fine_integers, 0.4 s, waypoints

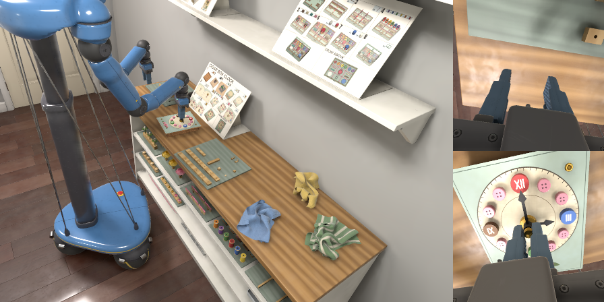R 467 78 874, 0 0 -100, 15 -99 0, 11. L 336 472 904, 6 4 -100, 25 -97 -3, 44. Base. Camera 117 -1449 1862, 31 73 -61, 94 -32 10
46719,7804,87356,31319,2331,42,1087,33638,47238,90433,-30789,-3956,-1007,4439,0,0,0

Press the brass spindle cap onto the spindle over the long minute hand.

46739,7776,87217,31395,2339,-10,22,33701,47238,90453,-30821,-3962,-785,4438,-25,-14,-4
